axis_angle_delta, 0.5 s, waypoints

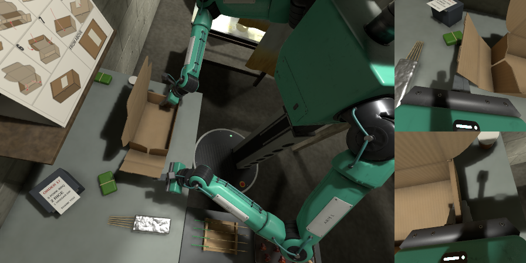R 546 -195 40, 50 -8 -86, -29 -95 -8, 9. L 602 199 89, 72 -20 -67, -28 -96 -1, 0. Base. Camera 635 343 876, -26 -38 -88, -96 14 23

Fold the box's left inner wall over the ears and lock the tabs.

right position: 0.0 0.1 -1.7; rotation: -0.94 0.25 0.22 3.8; gripper: 0.0
left position: -1.8 -7.4 5.9; rotation: 0.31 0.95 -0.04 0.6; gripper: 0.0
base: 0.0 0.0 0.0
